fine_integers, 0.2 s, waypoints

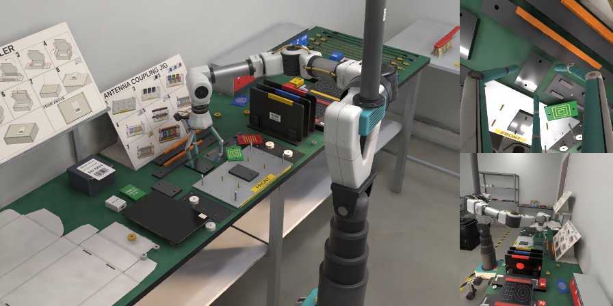R 608 -45 20, 0 1 -100, -7 -100 -1, 90, tips 0 -50 199, 45 25 200, -45 26 200. Base. Camera -590 1569 1368, 46 -70 -55, -83 -55 0
60803,-4524,2034,-31342,1145,-30,8951,0,-5037,19923,4456,2547,19969,-4483,2589,19983,0,0,0

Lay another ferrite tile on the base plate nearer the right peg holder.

60752,-4588,364,-31338,1221,0,8977,0,-5011,19924,4450,2573,19979,-4449,2580,19982,0,1,0
